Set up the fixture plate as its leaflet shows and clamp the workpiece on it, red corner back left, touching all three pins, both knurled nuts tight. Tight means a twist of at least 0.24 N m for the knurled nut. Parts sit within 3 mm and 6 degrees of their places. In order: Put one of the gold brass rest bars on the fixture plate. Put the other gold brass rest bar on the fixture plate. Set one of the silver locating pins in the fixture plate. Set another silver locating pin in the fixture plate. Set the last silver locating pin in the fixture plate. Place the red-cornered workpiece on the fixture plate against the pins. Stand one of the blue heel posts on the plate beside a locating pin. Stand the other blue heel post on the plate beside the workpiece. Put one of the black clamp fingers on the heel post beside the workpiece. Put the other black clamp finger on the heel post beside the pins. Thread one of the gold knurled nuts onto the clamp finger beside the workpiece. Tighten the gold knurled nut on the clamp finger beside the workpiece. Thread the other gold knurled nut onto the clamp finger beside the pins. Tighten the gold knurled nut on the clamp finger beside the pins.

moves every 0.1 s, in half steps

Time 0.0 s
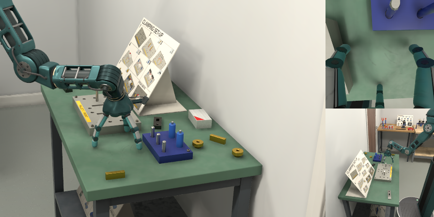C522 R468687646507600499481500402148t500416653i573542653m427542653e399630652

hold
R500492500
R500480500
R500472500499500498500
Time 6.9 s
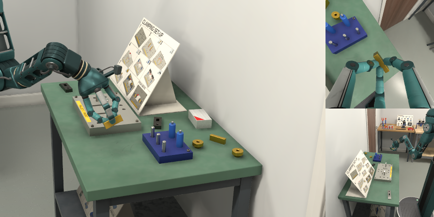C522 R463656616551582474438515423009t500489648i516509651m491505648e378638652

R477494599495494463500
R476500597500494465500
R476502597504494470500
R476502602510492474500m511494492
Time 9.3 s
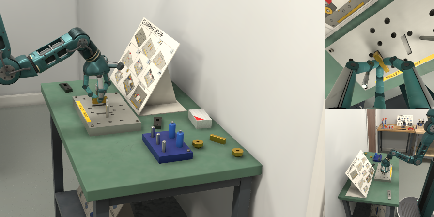C522 R443678712507600496436501423009t500489648i516509652m492505648e371640673

Rm510494493
R500502500500504500500
R501506502497510499500
R501510502496512500500
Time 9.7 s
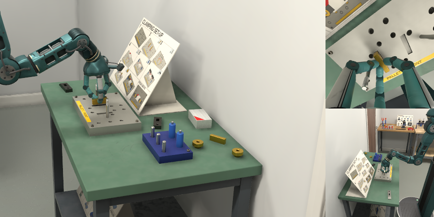C522 R443679712507600495432501426009t500489648i516509652m492505648e371640673

R500510500498506501500m509495494
R500510500i482490490
R499510498
R499508498
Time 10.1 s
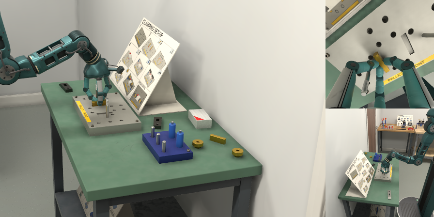C522 R443681712506600494431500427009t500490648i516509652m492505648e371640673

hold
hold
hold
Rt500502499i485491492m507496496
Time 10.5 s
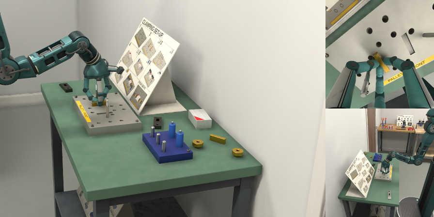C522 R443681712506600494431500427009t500489648i516509652m492505648e371640673

Rt500495502i493496496m498501500
Rt500488504i502501500m490506504
R500500500t500487504i505503501m487507504
Rt500488503i506503501m487508504
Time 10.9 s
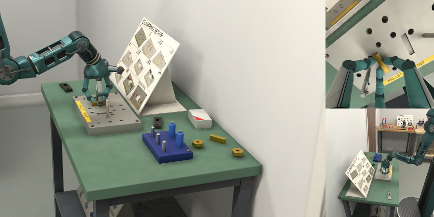C522 R443681712506600494431500428025t500478652i519511652m484509651e371640673

hold
Rt500498500i502501500m493504502
Rt500501500m494504502
R498488501t500502500
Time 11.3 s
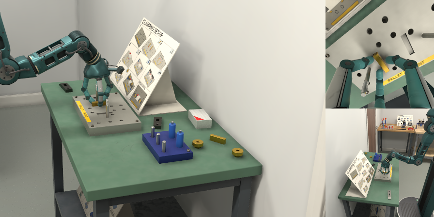C522 R443681712506600494431500428033t500475652i522512652m479512652e371640673

R498464501503500497500t500500501m494503502
R495436504507500486500t500501500m499500500
R488418507512500477500m502499500
R479416518517498473500m503498499
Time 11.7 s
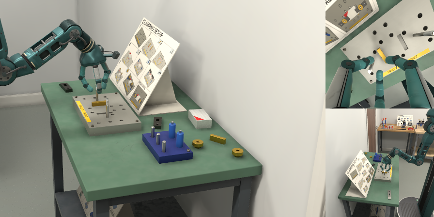C522 R442666713518598501432513428034t500475652i521512652m477514653e368641672

R469426529519496472500
R463442535517488480500
R463462540515478489500
R464478542512472497500
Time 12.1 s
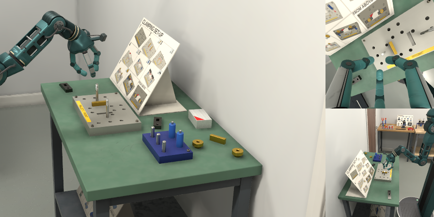C522 R434655721530594516443530423033t500476652i521512652m478513652e361642668

R461486545505468502500
R458492549502466504500
R455498552502466504500
R455502552503468501500
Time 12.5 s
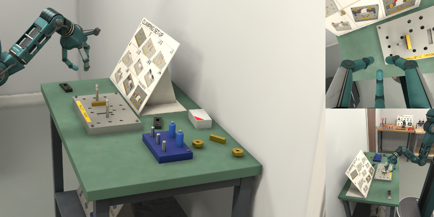C522 R425654732523594524463531412033t500476652i522512652m478513652e361641669

R456502549506470493500
R458504544510470487500
R459508542513472484500
R467510534513478484500
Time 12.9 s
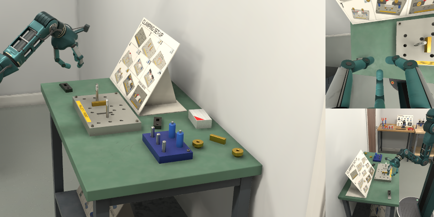C522 R416655742526590535486539409033t500476652i522512652m478513652e358642666

R475514524512482486500
R486512513509488492500
R496506506t500499500
hold
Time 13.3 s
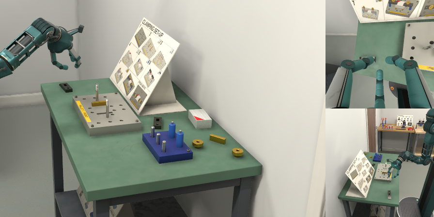C522 R414657745529587541495544411033t500475652i522512652m478513652e354641662

hold
hold
B501500498
B503500491
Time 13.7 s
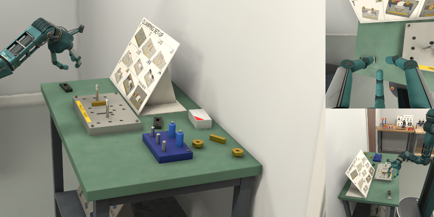C522 R414657745529586541494545411034t500475652i522512652m478513652e354641662

R500500500 B507500482
B510500473
B514500465
R504502498 B517499456
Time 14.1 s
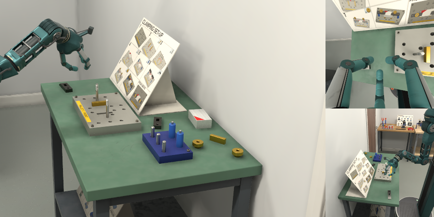C522 R426657740532586539486545412034t500475652i522512652m478513652e358641663

R504500498 B519499448
B521499443
B524499437
B527498431
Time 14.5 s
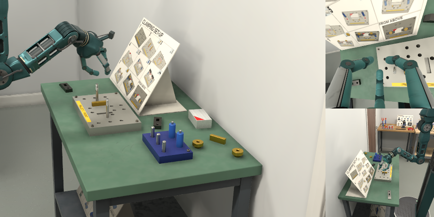C522 R448657727539586532471545415034t500475652i522512652m478513652e367641663

B529498426
R504502498 B530498423
B530498420
R499500498500502500500 B531497418
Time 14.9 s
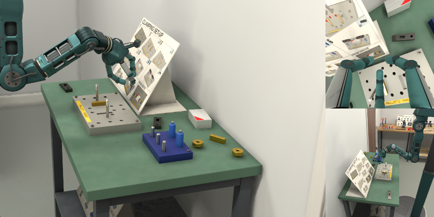C522 R474657704545587522451544425034t500475652i522512652m478513652e380641661

B532497418
R499498498500500500500 B532497419
B531497421
B530498422
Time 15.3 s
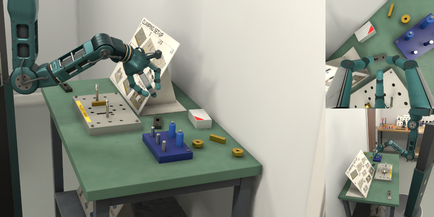C522 R495657674549587510434544439034t500475652i522512652m478513652e393641656

B529498426
B528498428
B526498432
R498500501 B524498438
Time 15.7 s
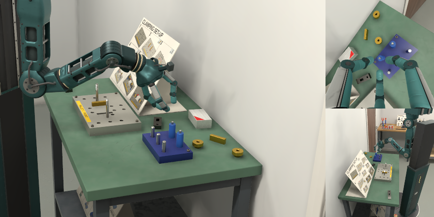C522 R505657645550587500423544455034t500475652i522512652m478513652e402641649

B521498446
B518499453
B515499461
B512499468
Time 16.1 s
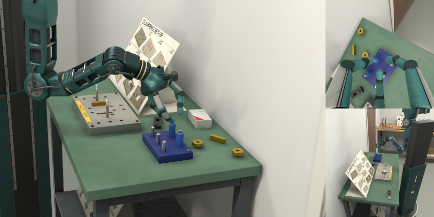C522 R509657626549587493417544465034t500475652i522512652m478513652e408641643

B509499475
R499500503 B506499484
R500500504 B503499492
hold
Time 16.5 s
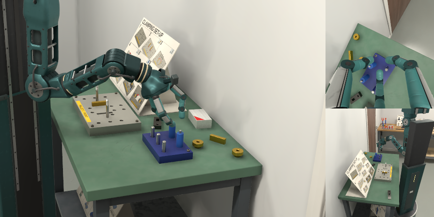C522 R510657620549587491416544469034t500475652i522512652m478513652e410641641

hold
hold
hold
hold
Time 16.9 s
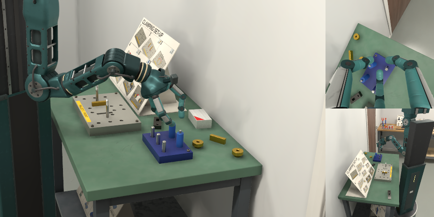C522 R510657621549587491416544469034t500475652i522512652m478513652e409641641

R518492516497492493500 B500500500
R535484535492484486500
R547486548489480481500
R551494552490478476500
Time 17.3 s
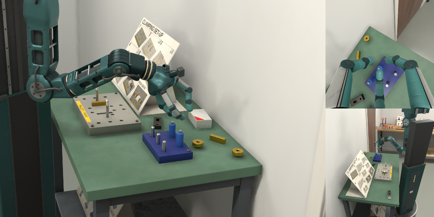C522 R518654628559580492426551457034t500475652i522512652m478513652e411641640

R550498550491478473500
R547500548492478471500
R549502549493478475500
R553504553494476481500
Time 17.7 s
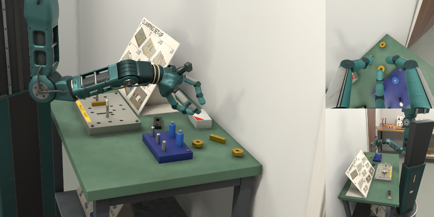C522 R529654639574567498444560442034t500475652i522512652m478513652e412641639

R558508554494476496500
R557514552492478512500
R549518544493480525500
R539520535494482531500
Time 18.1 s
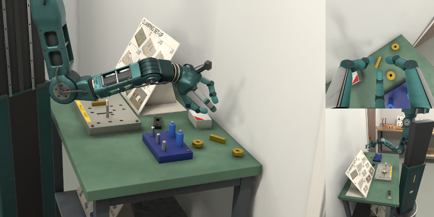C522 R540658650566575506449551431034t500475652i522512652m478513652e427641638

R532524528495484533500
R525530524493484535500
R520536517493484535500
R517538514495486533500
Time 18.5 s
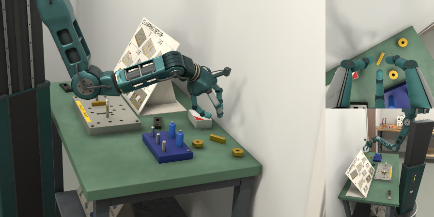C522 R545665655544589508446534423034t500475652i522512652m478513652e444637638

R516540511495486533500
R511540506495486533500
R506536504497488528500
R501528502498490520500
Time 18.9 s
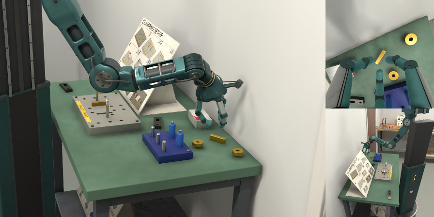C522 R546674656522597509448519417034t500475652i522512652m478513652e458631638

R500514500
hold
hold
R497526499500502500500
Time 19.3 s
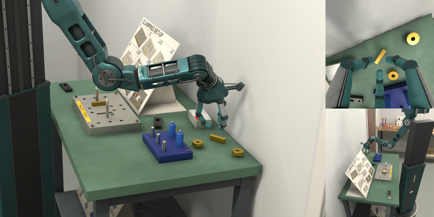C522 R546675656520598509449518416034t500475652i522512652m478513652e460629638

R497554499501502502500t500503500i498499500m502499500
R498560501503502501500t500505500i496498500m504498500
R500550500502502499500t500505500
R497530499t500501500i499499500m501499500
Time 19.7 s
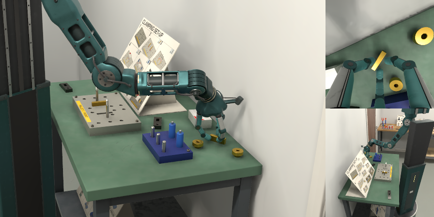C522 R546687656519598509447518417026t500479653i518511652m481511652e460629638

R498510501t500505498i494496497m506496497
Rt500510496i487493494m512493494
R500500500t500515494i483490491m517490491
Rt500518491i479488487m521488487
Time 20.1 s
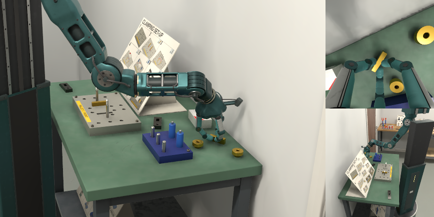C522 R546688656520598509447518417011t500482652i510506649m490506648e459630638

Rt500522488i480488486m520488487
R500496500i485491489m515491490
R500490500t500520489i490493492m510493493
R500468500501500497500t500518490i493494494m507495495
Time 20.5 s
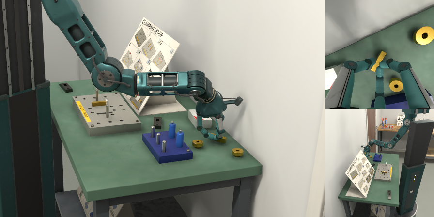C522 R546686656520598509448518417007t500481652i507504647m493504647e459630638

R500440500501500493500t500517491i494495496m505495496
R498412501501500487500i496495496m504495497
R490398502502498480500i496494497m503495498
R469404513501488476500i497494496m503494497
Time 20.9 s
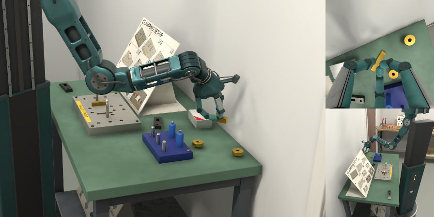C522 R545667657532594511452526416007t500481652i507504647m493504648e455632637

R445422524497480473500i497493497m503494497
R419456535497476473500i497493497m502493497
R401486543499474472500i498493497m502493497
R394500543500474474500i498492497m502493497
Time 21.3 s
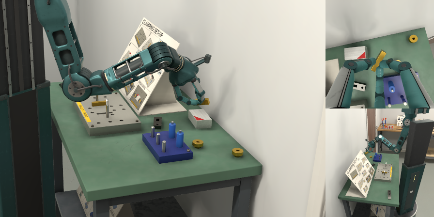C522 R527659664548586516473532409007t500481652i507504647m493504648e437639639

R392500542499474478500i499492497m501492497
R393500539498474486500i499492497m501492497
R394502537496474491500t500518491i499492498m501492498
R395502534494474501500t500519490i499491498m500492498
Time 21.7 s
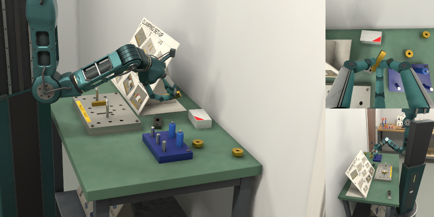C522 R504659673553581524494531405008t500481652i507504648m492504648e413642638

R396500532491474510500i499491498m500492498
R400500530488474518500t500518490i500491497m500491497
R403500528486474523500i500491497m499491498
R406500529484474524500i501491498m499492499
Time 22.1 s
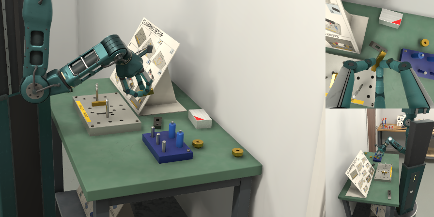C522 R482659680537589525510523403008t500481651i508504648m492505648e404641637

R406500529482476525500i500490497m499491498
R404500530482476525500t500520489i500490497m500490497
R404500530482474525500i500490497m500490497
R409508531480474524500i500489497m500490497
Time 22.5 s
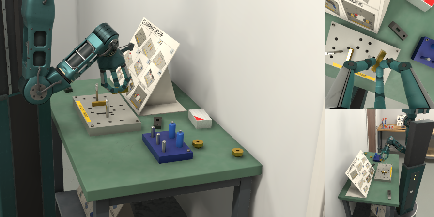C522 R461659686518597517525512404008t500482651i508504647m492505648e405641634

R417522529478476520500i500489497m499490497
R444554522486484513500i500489498m499490498
R472584510494492507500i500489498m499489498
R488582503t500520488i500489497m500489497
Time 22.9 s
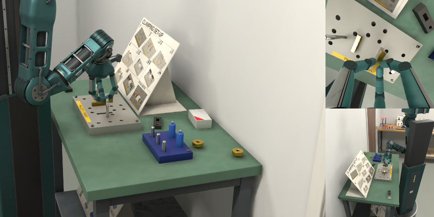C522 R450672689509599509534506406008t500482651i508504648m492505648e404640629

R497558499i500489497m500489498
R502532499i500489497m499489498
Ri500489497m500489498
Rt500521488i499488497m500488497
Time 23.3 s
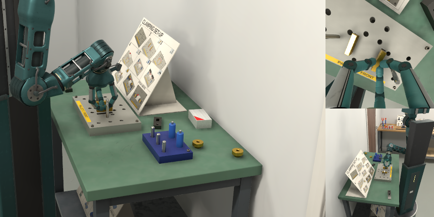C522 R450678689508599510534506406008t500482651i508504648m492505648e402640627

Rt500522487i499488496m501488496
Ri499488496m500488496
R500502500493500499500t500522488i499488497m500488497
R501506502487502499500i499488497m500488497
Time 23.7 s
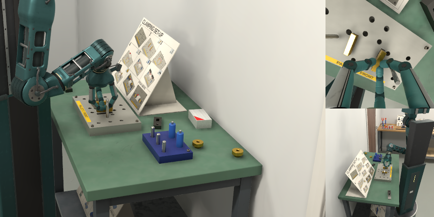C522 R450678689509599506534503406008t500482651i508504648m492505648e402640627

R500508504491502499500t500522487i499488496m501488496
R501508502i499488496m500488496
R500510500i499488496m500488497
R500510500i499488496m500488497
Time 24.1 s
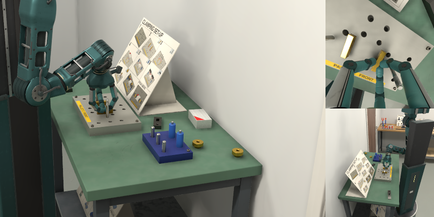C522 R450681690509600503533500406008t500482651i508504648m492505648e404640628

Rt500523487i499487496m501488497
Ri499487496m501487496
Ri499487496m501487496
Ri499487496m501488496
Rt500518491i497494498m503495498
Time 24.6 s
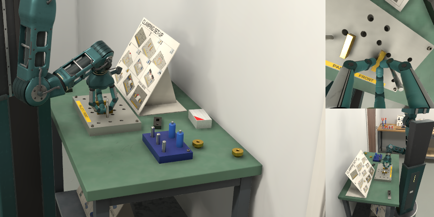C522 R450681690509600504533500406008t500482651i508504648m492505648e404640628

Rt500506497i500497499m500497499
Rt500499500i501500500m499500500
Rt500499500i501501500m499501500
Rt500499499i502501500m498501500
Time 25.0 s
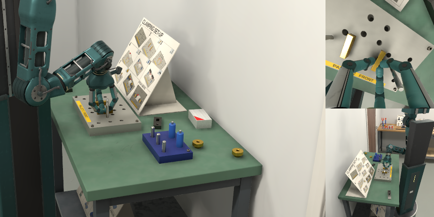C522 R450681690509600504533500406011t500479652i508505647m491505648e404640628

R500500500t500499499i503502500m497502500
hold
Rt500499500
R500496500t500499502i507504505m494504505
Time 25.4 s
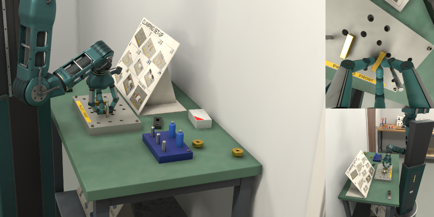C522 R450681690509600504533500406015t500478651i511506647m488507648e403640628

R500474500498502501500t500501502
R500446500500506500500t500502501i505503504
R500418500510516498500t500504499i497499499m503498499
R506406498517526495500t500511495i486492493m514492493
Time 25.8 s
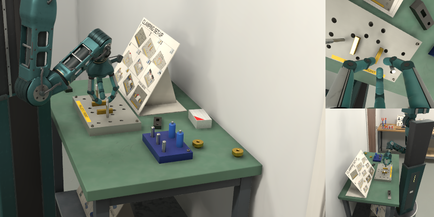C522 R450667690511599507525505403019t500480652i515509651m485509652e405640629

R534428494518530492500t500501500i501500500m499500500
R565458485518530490500i504502502
R583482466519528488500
R583494445513528486500
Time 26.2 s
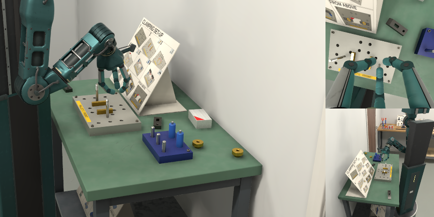C522 R464659685521596518505517402020t500481652i516509652m484509652e403640632

R569500422506530489500
R557502410502532495500
R554502414495530504500
R561500419488528512500
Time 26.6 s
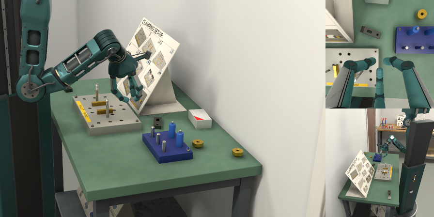C522 R477659666525596513483517403022t500480652i516509652m483510652e402640637

R570502424486522519500
R572504430486516523500
R568520440488508527500
R556536452490502526500
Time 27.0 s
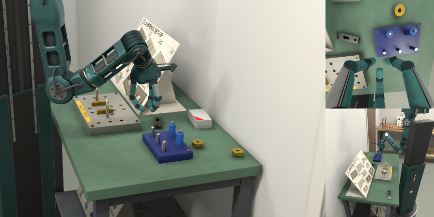C522 R492662652508600502471505404022t500480652i516509652m483510652e424641638

R530544474493500520500
R509542492497500512500
R498526501
hold
